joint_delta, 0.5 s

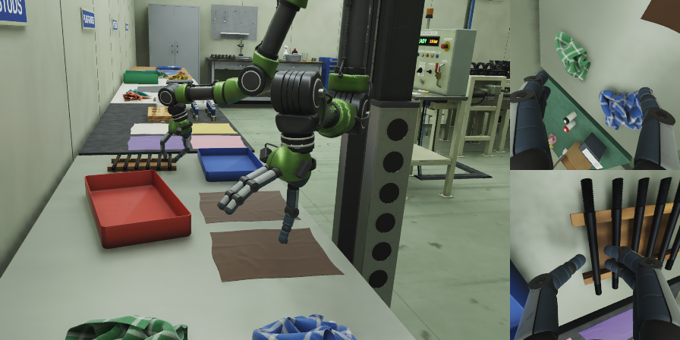R joints 33 15 69 -11 -102 -31, 479 -474 864, 31 -1 -95, 95 -3 31, 27, tips 0 -23 145, 12 21 146, -12 21 146. L joints 52 -6 115 -3 -114 -33, 355 510 1004, 53 20 -82, -77 -28 -57, 126, tips 0 75 145, 12 -74 147, -12 -74 147. Torso joints 785. Base. Camera 523 1224 1316, -21 -94 -29, -98 21 4

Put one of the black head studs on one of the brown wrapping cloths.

R498510469501520506500t500500500i500500500m500500500
